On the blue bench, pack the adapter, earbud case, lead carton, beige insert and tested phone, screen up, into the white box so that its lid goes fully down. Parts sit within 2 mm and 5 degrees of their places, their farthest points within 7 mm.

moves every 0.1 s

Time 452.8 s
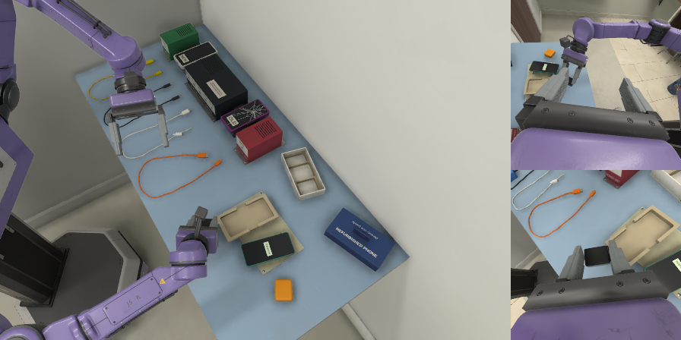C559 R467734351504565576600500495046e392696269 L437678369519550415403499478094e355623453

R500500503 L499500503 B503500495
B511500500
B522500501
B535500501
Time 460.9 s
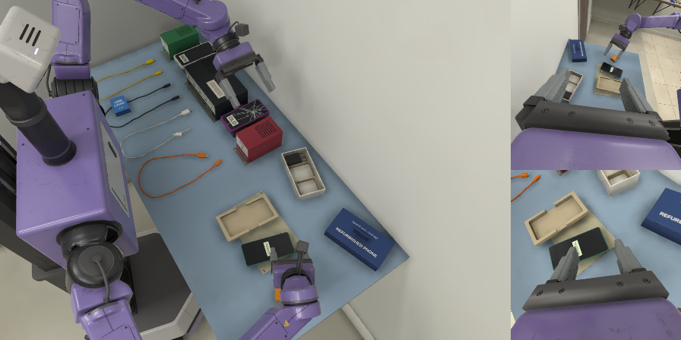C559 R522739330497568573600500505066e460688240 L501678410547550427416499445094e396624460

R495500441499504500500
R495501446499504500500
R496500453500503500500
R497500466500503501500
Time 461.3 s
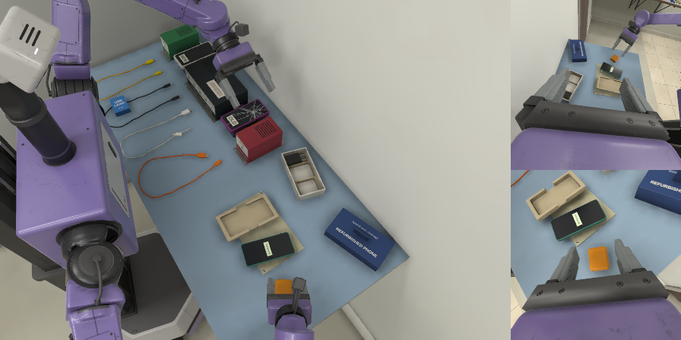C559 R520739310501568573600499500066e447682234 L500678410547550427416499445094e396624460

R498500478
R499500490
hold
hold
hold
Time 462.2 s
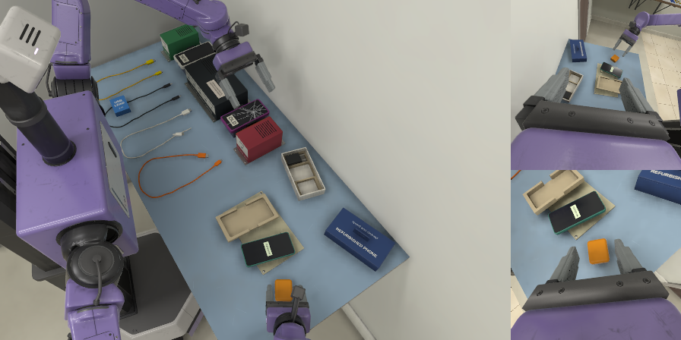C559 R519743309501569573600500499066e446682233 L500678410547550427416499445094e396624460

R501521514
R500519510
R500513505
R500508501500500500500
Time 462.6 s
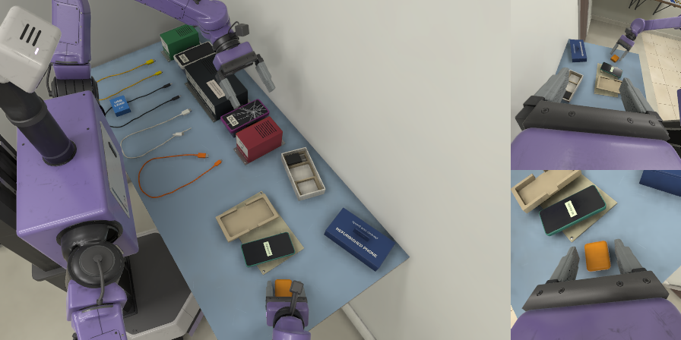C559 R520749313501569573600500499066e449684235 L501678410547550427416499445094e396624460

R500504500
hold
hold
R499500500500500500476
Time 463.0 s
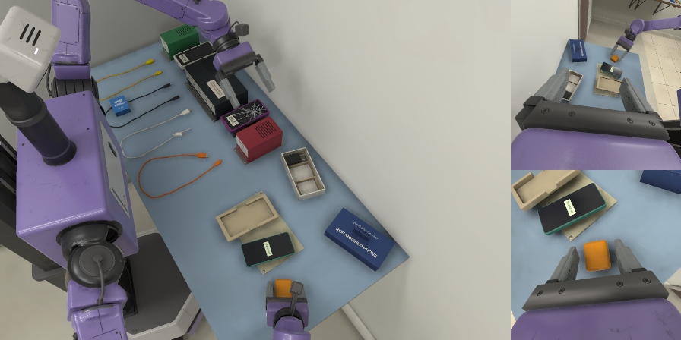C559 R520750313501569573600500499066e450684235 L501678410547550427416499445094e396624460

hold
hold
R500500500500500500495
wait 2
R500497500
R500493501
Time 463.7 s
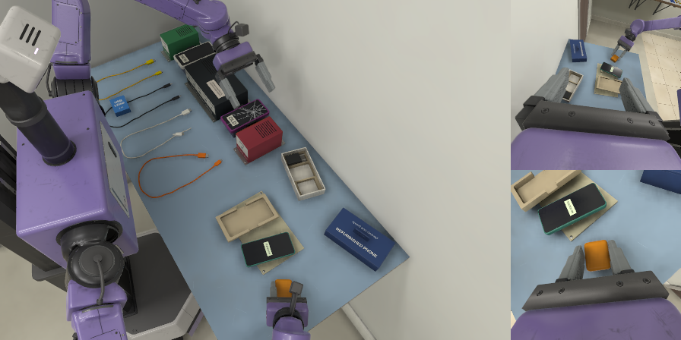C559 R519750313501569573600500499046e449684235 L501678410547550427416499445094e396624460

R501486503500501500500
R502481507500503500500
R504476515500508500500
R506476525500512500500
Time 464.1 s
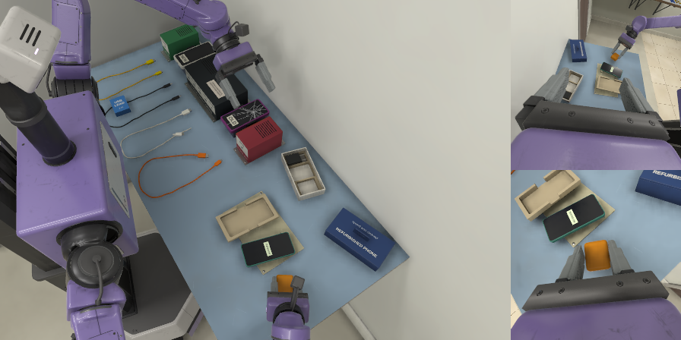C559 R520744315504569572600500495046e448683234 L501678410547550427416499445094e396624460

R508478534500517500500
R510481541500519500500
R510484545501521500500
R510487546501522500500
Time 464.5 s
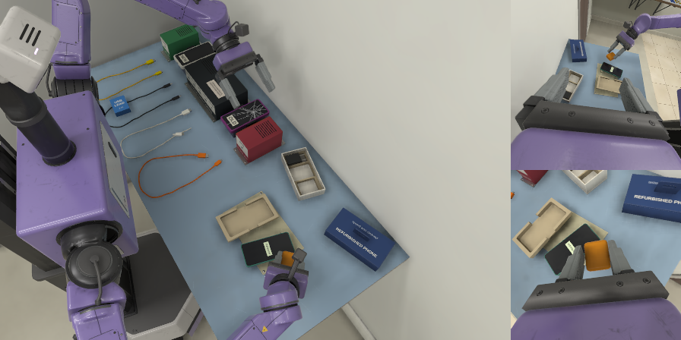C559 R524737329520569569596500472046e451684236 L501678410547550427416499445094e396624460

R510489546501522500500
R511491547501522500500e530515519
R511493547500522499500e535519524
R511496547500523500500
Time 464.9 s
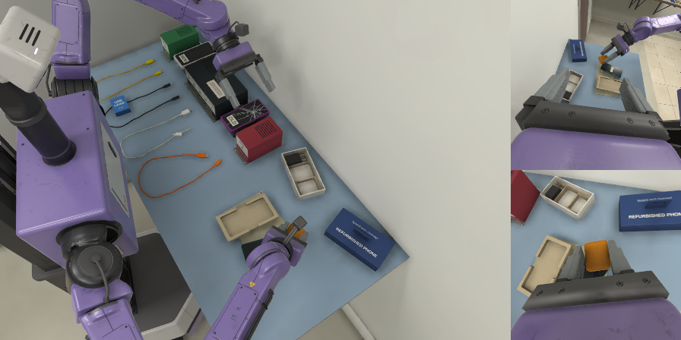C559 R528734346539569561584500446046e462689242 L500678410547550427416499445094e396623460

R511496546500523499500
R511498546501523499500
R510500546501522499500
R510502546500522500500
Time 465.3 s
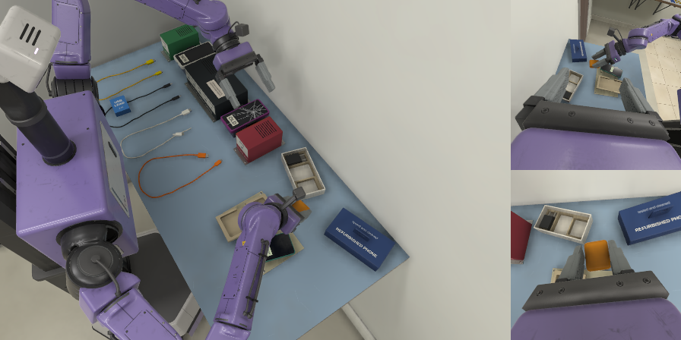C559 R532733364555568548566500425046e477695257 L501678410547550427416499445094e396623460

R510505545500522500500
R509507544500522500500
R507510540500521500500e522510560
R506510534500518500500
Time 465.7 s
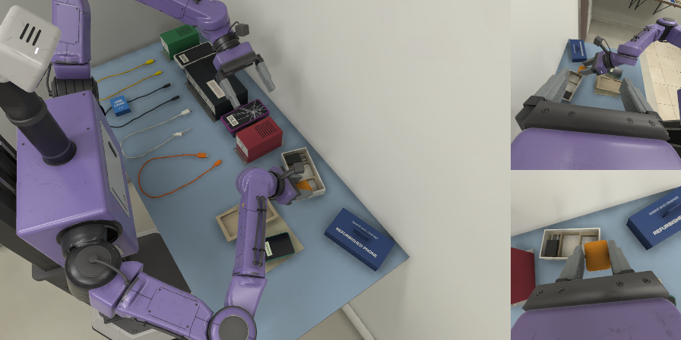C559 R536735380566568532543501410046e489699279 L501678410547550427416499445094e396623460

R504508524499513500500
R503505515499509500500
R501502507
hold
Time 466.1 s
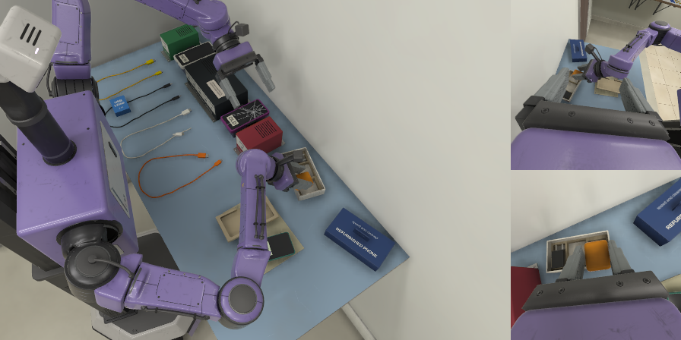C559 R537737387570568522530500405046e492700291 L501678410547550427416499445094e396624460

hold
hold
hold
R502502501
R505504502
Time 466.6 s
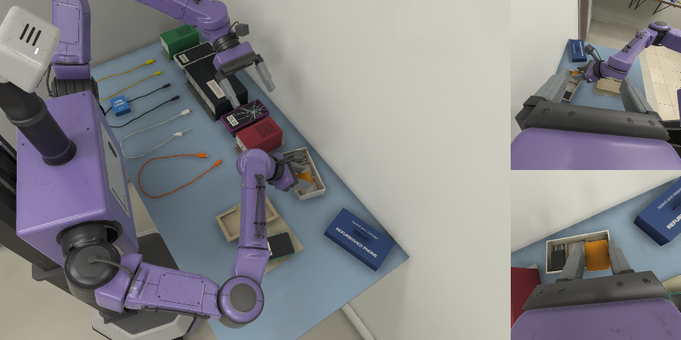C559 R538738387569568522530500405046e492700292 L501678410547550427416499445094e396624460

R510508503
R513511504
R513513504
R510513504
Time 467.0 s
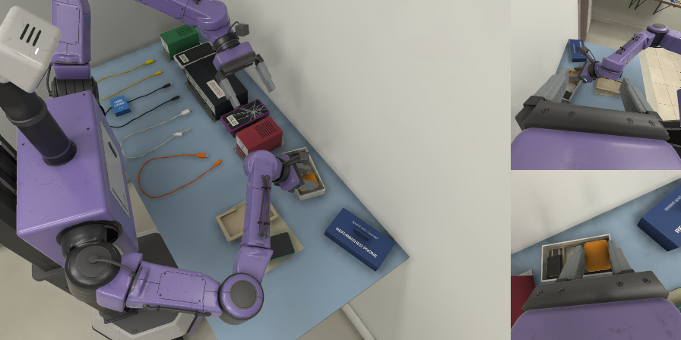C559 R542742389569569522530500405046e492702294 L501678410547550427416499445094e396624460

R506512502500501499500
R502511501
R500508500
R500504500
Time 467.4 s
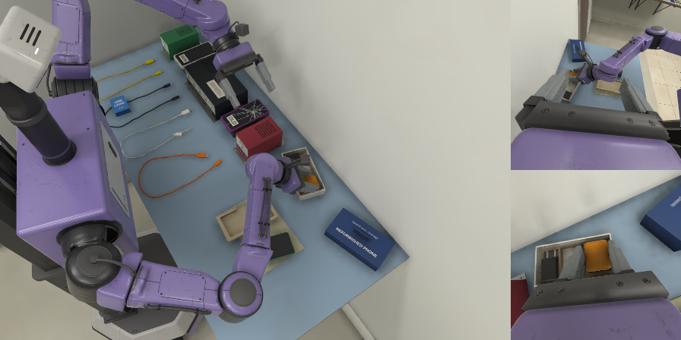C559 R543746389570568521530500404046e491704295 L501678410547550427416499445094e396624460

R500502500
hold
hold
hold
R500499500500500500510
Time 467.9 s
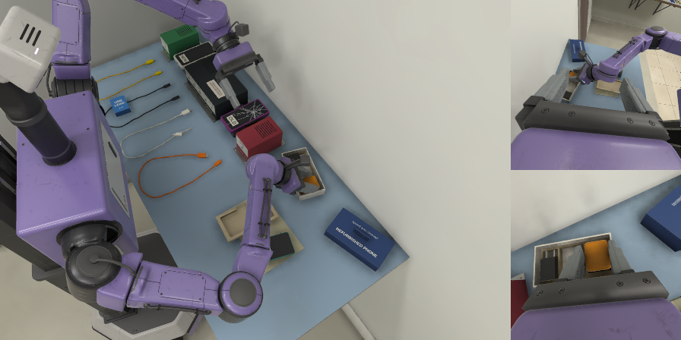C559 R543746389570568521530500404046e491704295 L501678410547550427416499445094e396624460

hold
hold
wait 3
R500499500
R500496500
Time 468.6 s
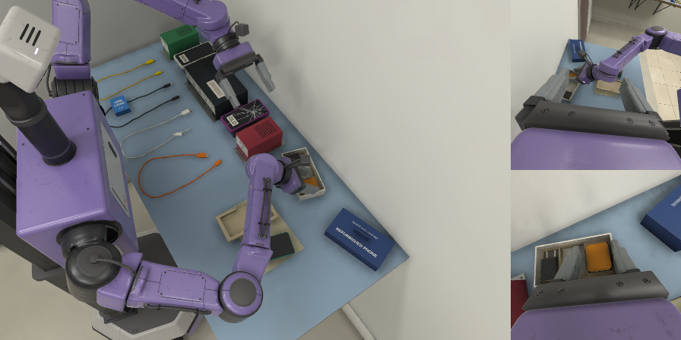C559 R544746389570568521530500404056e491704295 L501678410547550427416499445094e396624460

R500488499500499500505
R499478498
R498466495501497500500
R497455492500495500500
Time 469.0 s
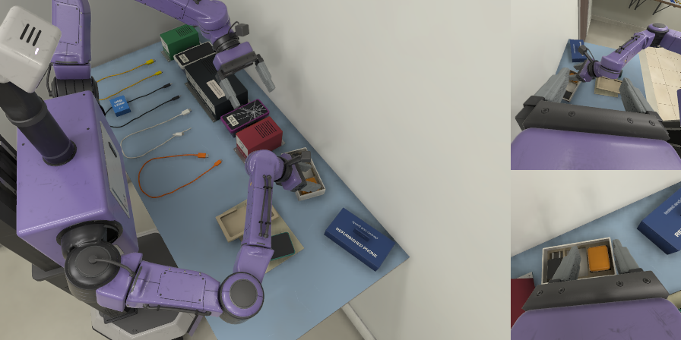C559 R543739389570568523531500405061e492701293 L501678410547550427416499445094e396624460

R497449490500493500500e502480483
R497449489500493500500e500482481
R497458489500494501500
R498469492500495500500
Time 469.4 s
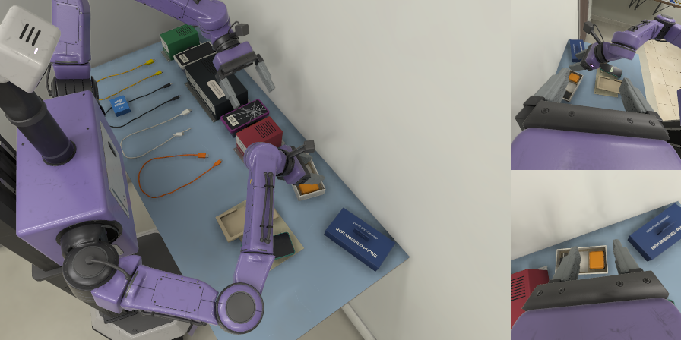C559 R542721385568568529539500408061e492694286 L501678410547550427416499445094e396623460

R499483496
hold
R500498500
hold
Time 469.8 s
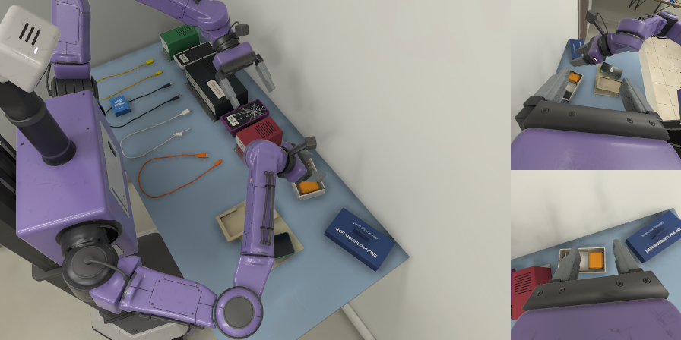C559 R542716384567568531542500409061e492692285 L501678410547550427416499445094e396623460

hold
B500500502
B500500507
B500500515
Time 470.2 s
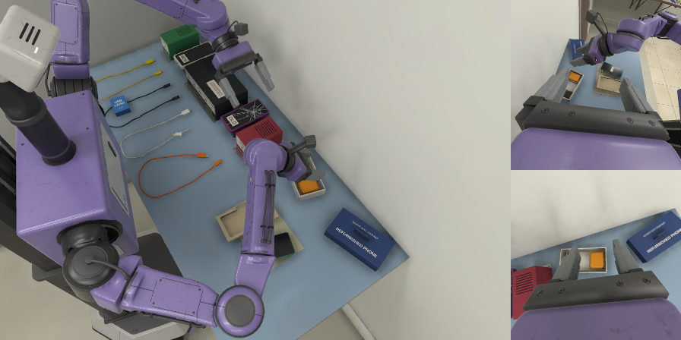C559 R541716385566568531543500410061e493692286 L500678411548550428417499444094e395623460

B500500523
R499500501500499500500 B500500531
L499500501 B500500539
R499500501 L499500501 B500500546
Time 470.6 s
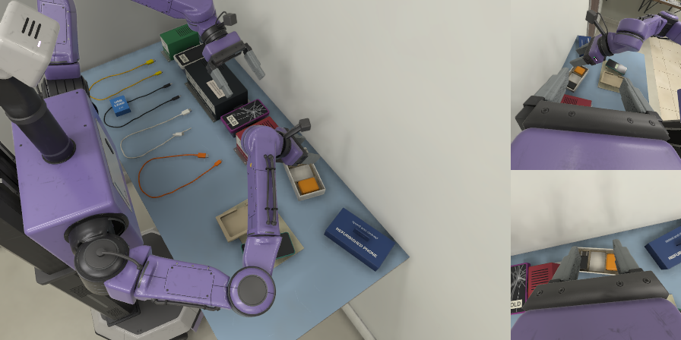C559 R538716400563568538552500415061e498692295 L494678422555550433423499436094e386623461

B500500552
B500500558
B500500564
R500499501 B500500569
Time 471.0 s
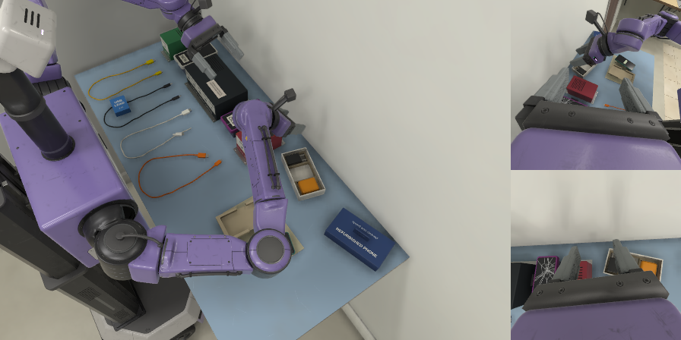C559 R527717426555568549566500425061e507692314 L480678440566550443435499424094e368623459

L499499501 B500500573
R499500501 B500500577
R499500500 B500500581
B500500584
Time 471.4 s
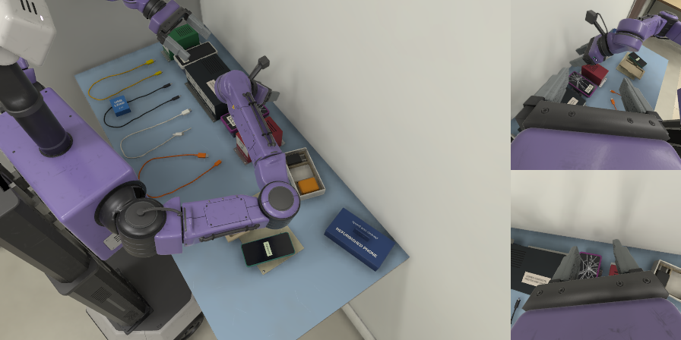C559 R507717457542568560582500442061e513692343 L458678460577550460454499411094e345623453

B500500585
B500500586
B500500586
B500500586
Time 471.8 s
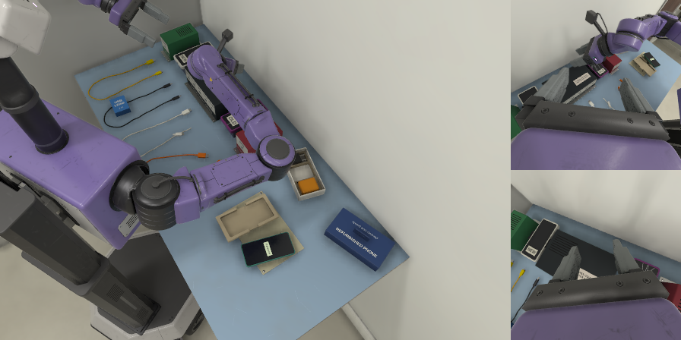C559 R478716484526568569593500464061e512692374 L430678474585550480478499402094e322623439

B500500584
B500500582
L500500499 B500500580
B500500576
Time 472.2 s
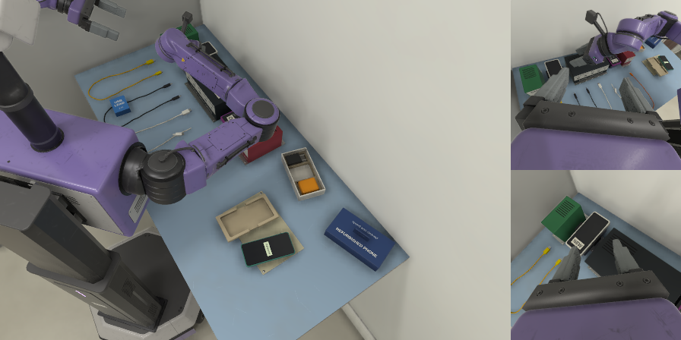C559 R444716502509568573599500488061e504692404 L400678481587550501502499400094e304623421

B500500572
B500500567
B500500562
L501500500 B500500555
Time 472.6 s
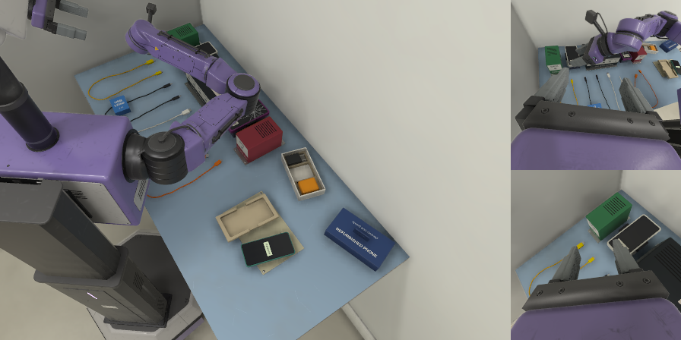C559 R415716511495568573600500507061e491692427 L376678482585550518521499402094e292623404

B500500549
B500500542
R501500500 B500500535
L501500500 B500500527
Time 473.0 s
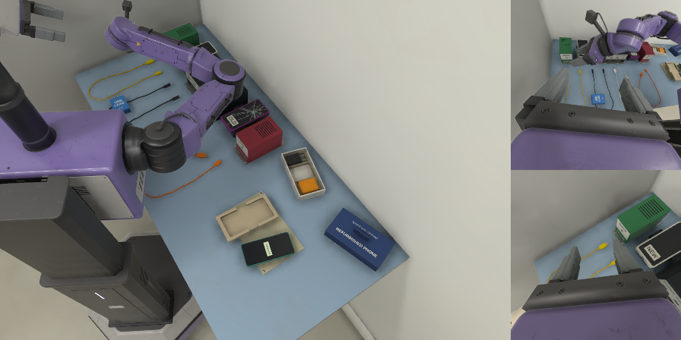C559 R397716513486568572598500519061e481692440 L361678480582550528532499405094e287623391

R502500500 B500500519
B500500511
R502500500 L502500500 B498500505
B491500504
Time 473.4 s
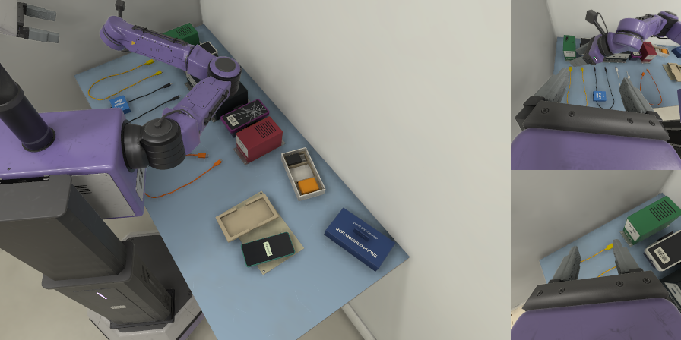C559 R392717513484568572598500522061e478692443 L358678479581550530535499406094e286623387

B478500508
L500498497 B463500514
B451499519
B443499522
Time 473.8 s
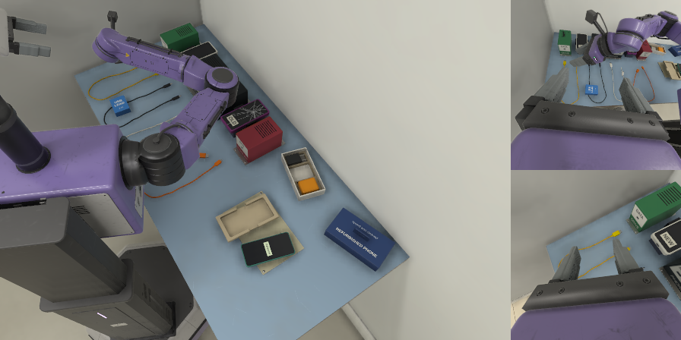C559 R387717497481568571597500526061e477692432 L354678461580550534539499408094e286623370

R499498497 B438499524
R500500500 L500500500 B437499523
B440499524
B445499521
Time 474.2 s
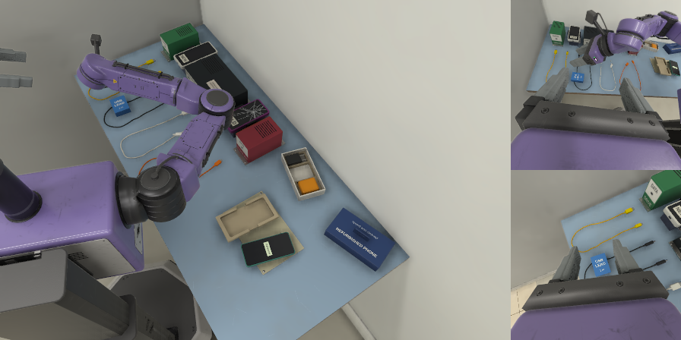C559 R381716470476568570595500532061e474692413 L350677432577550539545499411094e289623337

B454499518
R501501502 L501501502 B466499513
B480500507
R500503504
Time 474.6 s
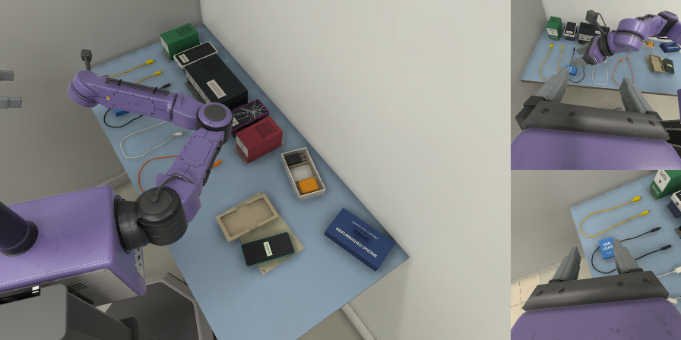C559 R379716457474567569594500535061e474692401 L349677417576550542549500413094e291623318

hold
hold
hold
hold
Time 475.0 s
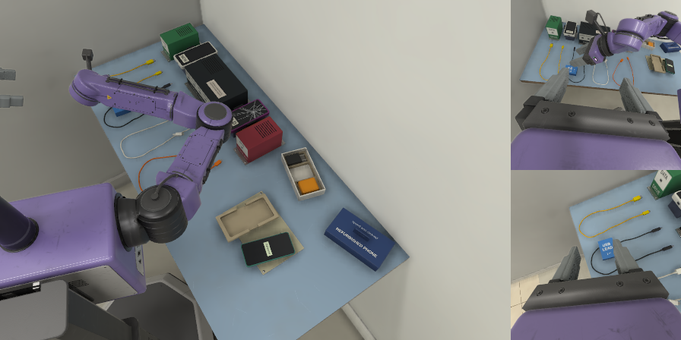C559 R379717458474568569594500535061e474692401 L349678419576550542548499412094e291623318

hold
hold
hold
R501506502500499500500
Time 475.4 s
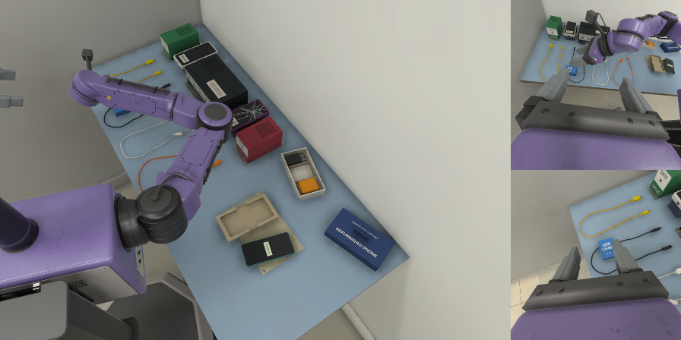C559 R379717458474568569594500535061e474692401 L349678419576550542548499412094e291623318

R502513505501498500500
R505527510503496501500
R508538515504495502500
R510546518504494502500
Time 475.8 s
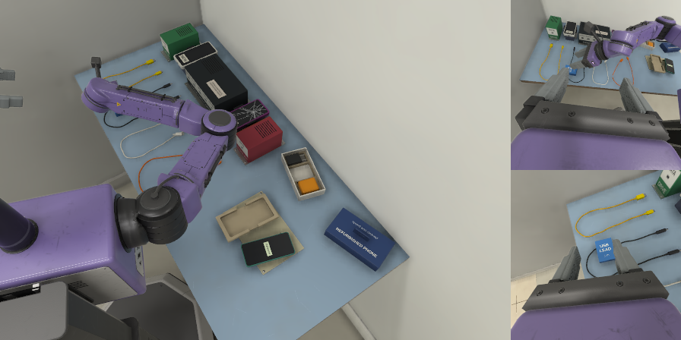C559 R381727462470565570592500540061e477697399 L349678419576550542548499412094e291623318

R509545517504493502500
R507535514503494502500
R504523508502496501500
R502511504
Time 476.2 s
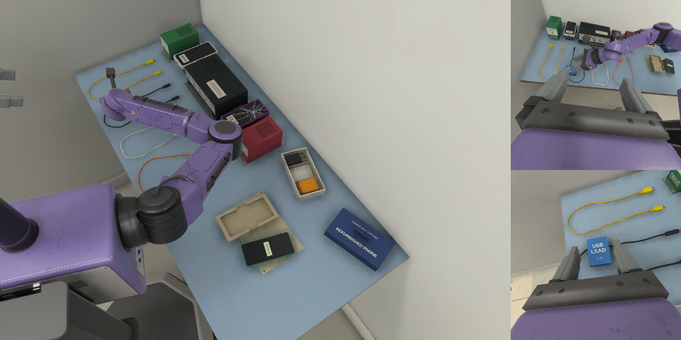C559 R383739467464562569589500546061e480703396 L350678419576550542548499412094e291623318

hold
hold
hold
R499503503
R497507507501500501500
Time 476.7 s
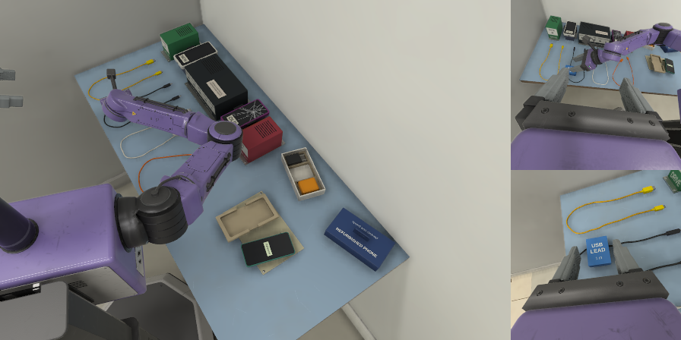C559 R383740467464562570589500546061e480704396 L349678419576550542548499412094e291623318

R494513512
R493518514e487512501
R493519512
R496518508
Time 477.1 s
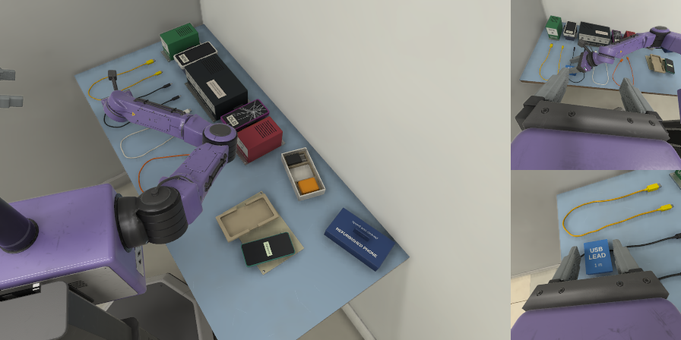C559 R381746472463561570589500546061e476707396 L349678419576550542548499412094e292623318

R498512504
R499508501
hold
hold
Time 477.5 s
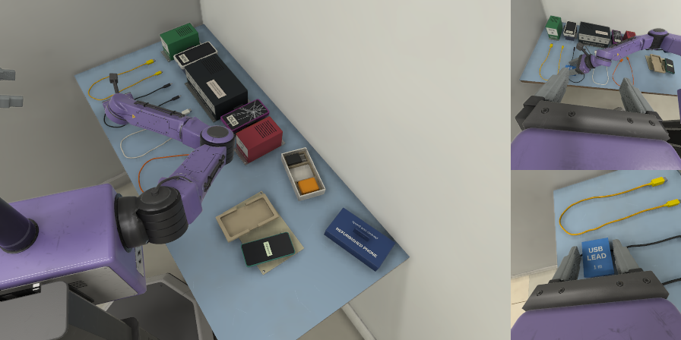C559 R380750473463561570589500546061e475709396 L350678419576550542548499412094e291623318

hold
R500500500500500500497
R500500500500500500496
hold
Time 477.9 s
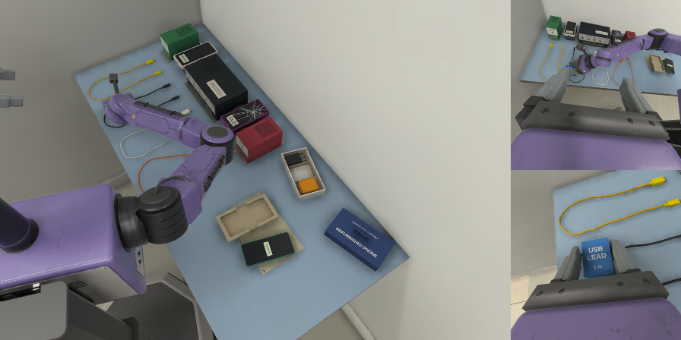C559 R380750473463561570589500546057e475709396 L349678419576550542548499412094e291623318

R500499500500500500497
hold
R500499500500500500497
hold
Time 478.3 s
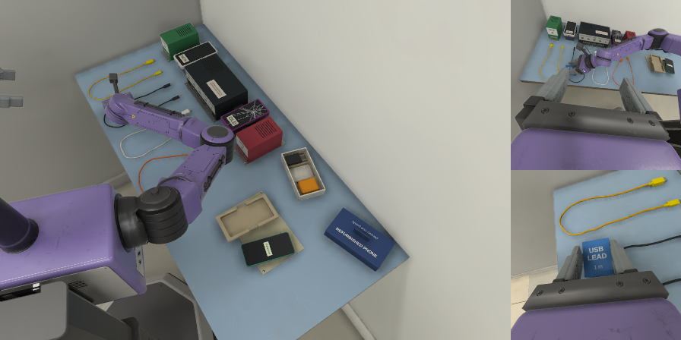C559 R380750473463561570589500546052e475709396 L349678419576550542548499412094e291623318

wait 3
R501497499
R501493500
R503485501500502500500
R506477503500504500500
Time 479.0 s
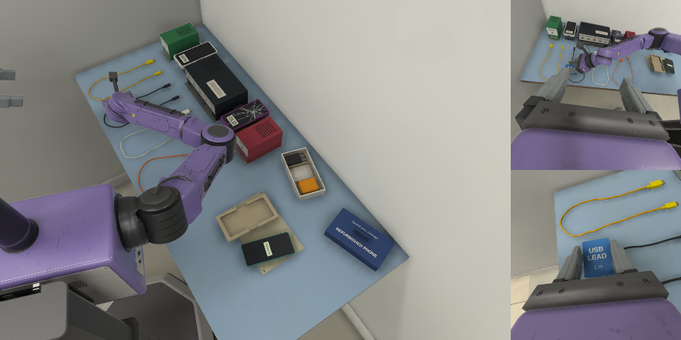C559 R381747473464561570589500546051e475708396 L349678419576550542548499412094e291623318

R514469507500508500500
R521465511500513500500
R529463515500518500500
R533462516500521500500e500483505
